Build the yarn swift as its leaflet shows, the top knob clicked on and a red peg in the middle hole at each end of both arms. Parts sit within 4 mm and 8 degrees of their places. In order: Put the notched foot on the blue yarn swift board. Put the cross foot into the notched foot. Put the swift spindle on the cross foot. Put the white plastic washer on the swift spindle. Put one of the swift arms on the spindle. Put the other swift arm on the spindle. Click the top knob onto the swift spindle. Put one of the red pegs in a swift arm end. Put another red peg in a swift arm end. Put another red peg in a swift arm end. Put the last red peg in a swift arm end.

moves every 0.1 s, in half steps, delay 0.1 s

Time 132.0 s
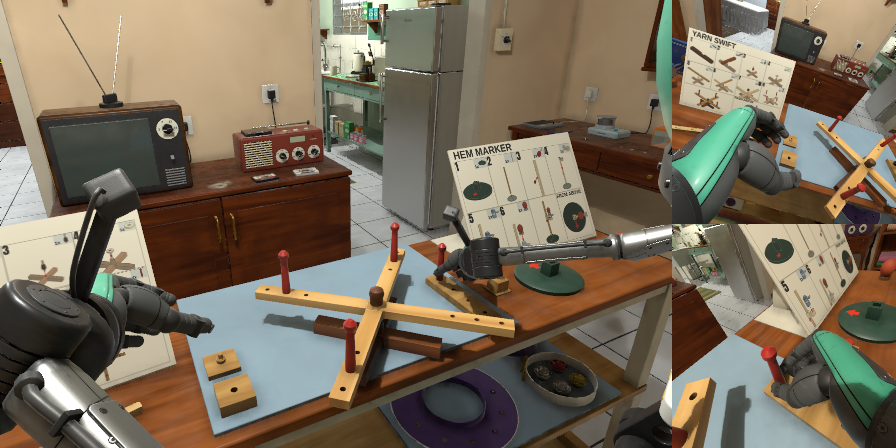C523 R562630473453570553574498568004t515532625i516559626m506544574r490540566l479539559e634569397 L462571350548561563580499440048t515485624i521422625m504422625r488421622l473419609e525570267

Ri501490496l501500497
Rt501513496i502489496m500500497r500500497
Rm500500497r500500497l501500498
Rm500500497r500500497l500500498
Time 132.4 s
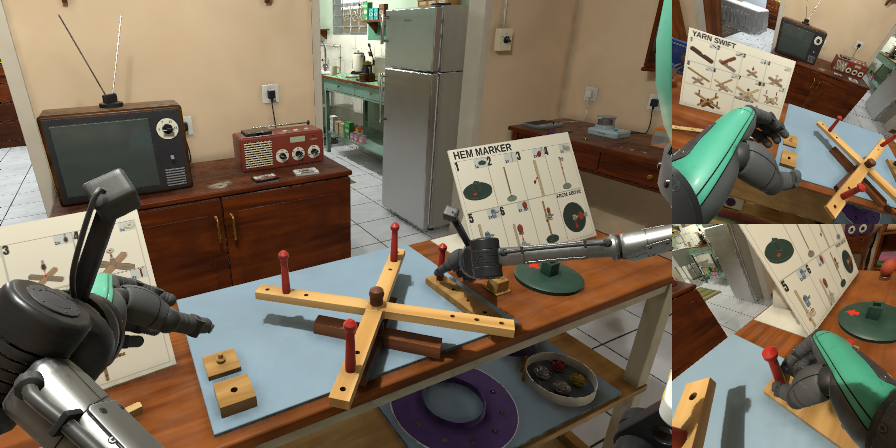C523 R562630473453570553574498568003t515533624i516558625m506544571r490540563l479539557e634569397 L462571350548561563580499440048t515485624i521422625m504422625r488421622l473419609e525570267

hold
Rm500500497r500500497l500500498
R500498503
R500486503m500500497r500501497l500501498
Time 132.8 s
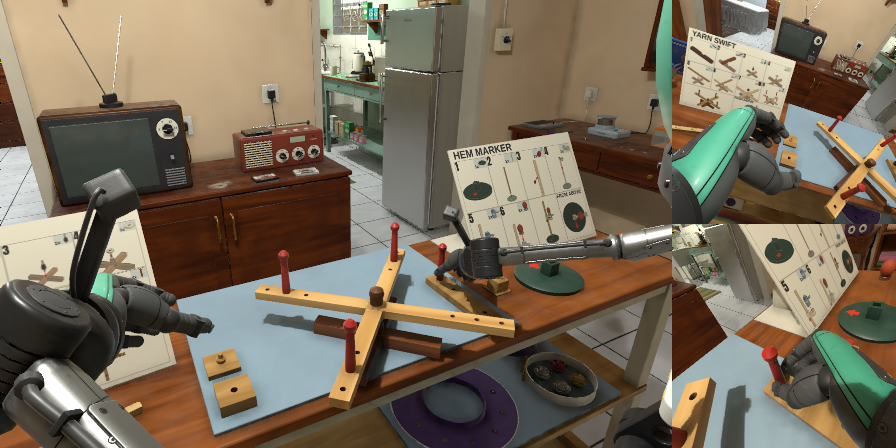C523 R562630473453570553574498568003t515533624i516558625m506544567r490540559l479540554e634569397 L462571350548561563580499440048t515485624i521422625m504422625r488421622l473419609e525570267

R499472498
R498460494499498498500t502512497m500500497l500501498e538490505
R499458474499496498500r499501499
R501464446500494500500
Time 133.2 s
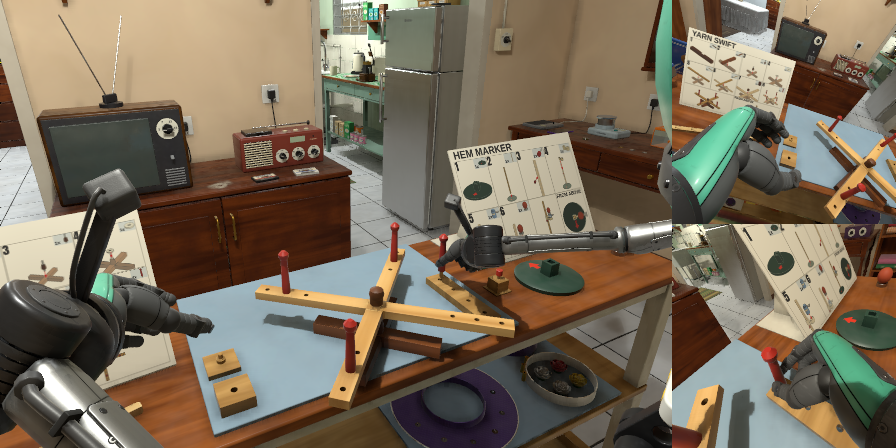C523 R562623472453571553573498568003t515533624i516558625m506544564r491541557l479541552e637568398 L462571350548561563580499440048t515485624i521422625m504422625r488421622l473419609e525570267

R501470418500492500500
R503474400500490500500t502512496m500501499r500502499l500501500
R502474393500490500500e556492465
R502474393498490501500e553490467
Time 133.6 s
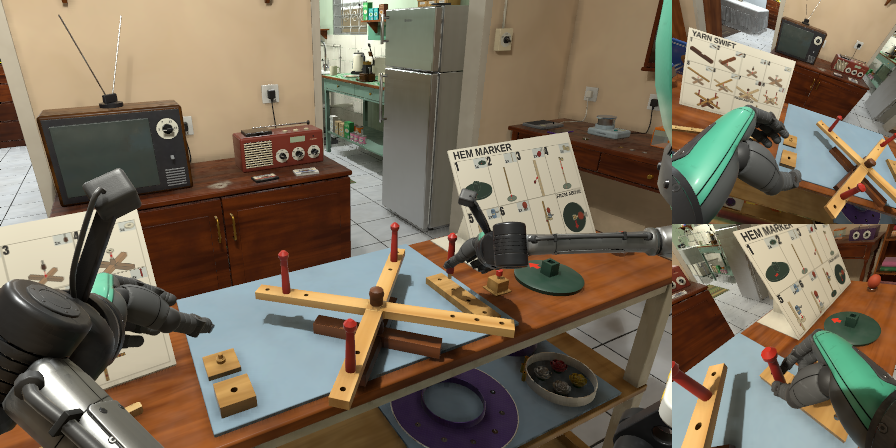C523 R563616454450571549569498572003t515534624i516558625m506545563r490542556l478541551e646568393 L462571350548561563580499440048t515485624i521422625m504422625r488421622l473419609e525570267

R502474393498490501500e547490466
R502476393500490500500e543490464
R502474393500490500500e538490463
R502474396500490500500e533492464
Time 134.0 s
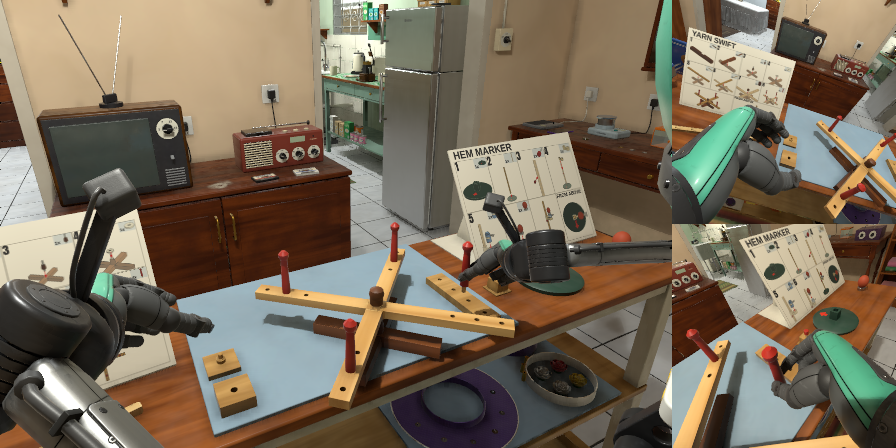C523 R563609432446571546564499577003t515534624i516558625m506545563r490543556l478542551e653567387 L462571351548561563580499440048t515485624i521422625m504422625r488421622l473419609e525570267

R503480407500492500500e528494468
R501492426500492500500
R498506452
R498520477
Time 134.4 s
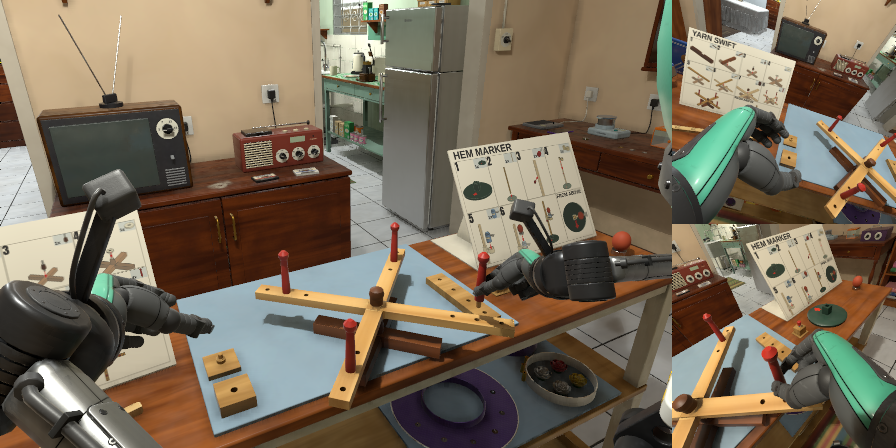C523 R564605414444571542559499581003t516534624i516558625m506545563r490543556l478542551e657566381 L462571350548561563580499440048t515485624i521422625m504422625r488421622l473419609e525570267

R497524492
hold
hold
hold
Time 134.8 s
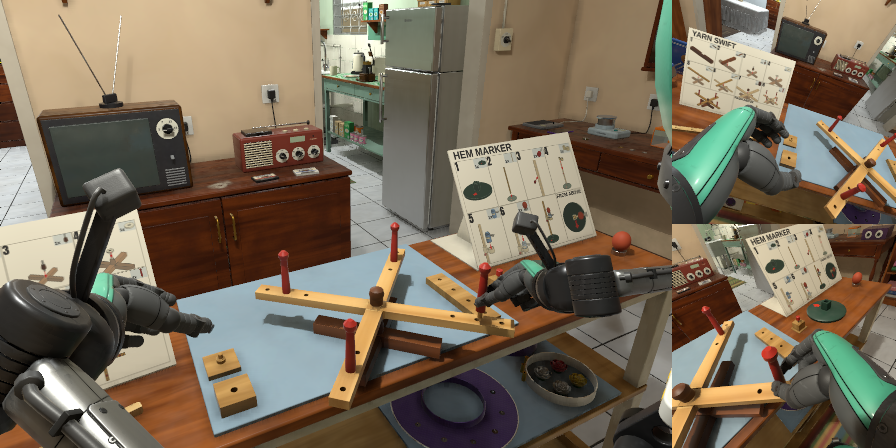C523 R564608412444571542559499581003t516534624i516558625m506545563r490543556l478542551e657567379 L462571351548561563580499440048t515485624i521422625m504422625r488421622l473419609e525570267

R498504504501498502500
R496506505504500502500
R495508506
R495508503503500500500
R497510502
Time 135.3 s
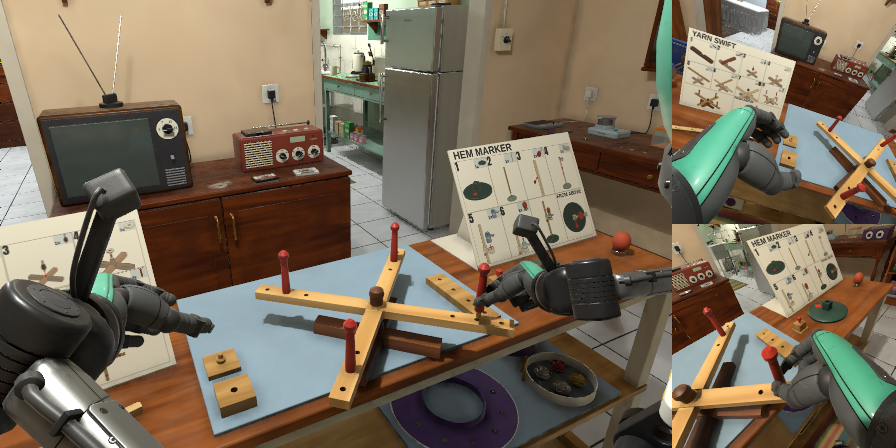C523 R563609412443570543559498581003t516534624i516558625m506545563r490543556l478542551e656567379 L462571350548561563580499440048t515485624i521422625m504422625r488421622l473419609e525570267

R498514501
R498516504
R497518502
R498518501
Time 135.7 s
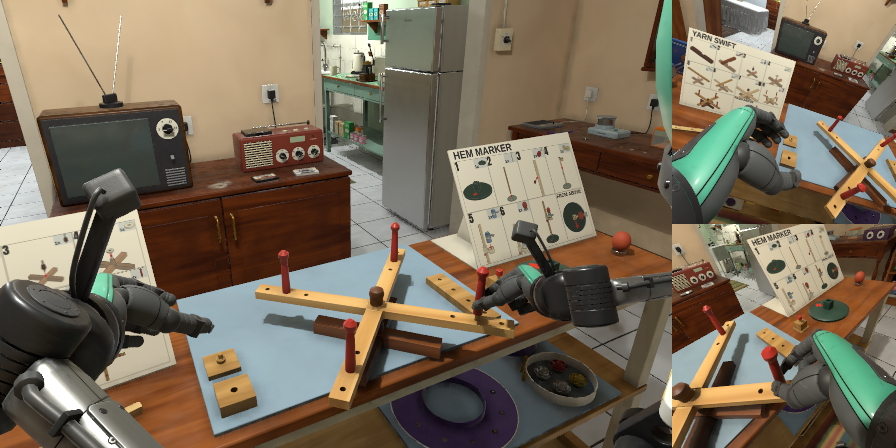C523 R563611412443569544559497581003t516534624i516558625m506545563r490543556l478542551e656567379 L462571350548561563580499440048t515485624i521422625m504422625r488421622l473419609e525570267

R498516501
R498512501
R498510501
hold
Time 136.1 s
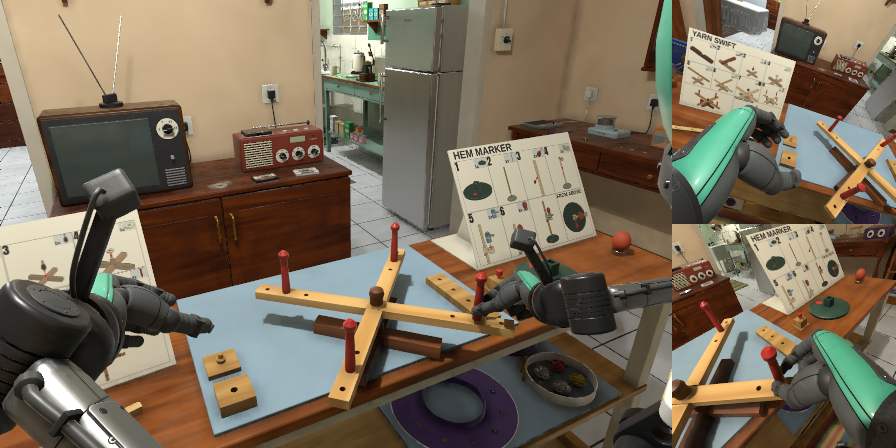C523 R563613412443569544559497581003t516534624i516558625m506545563r490543556l478542551e656567379 L462571350548561563580499440048t515485624i521422625m504422625r488421622l473419609e525570267

hold
hold
R497504500
R495504496
R495504493
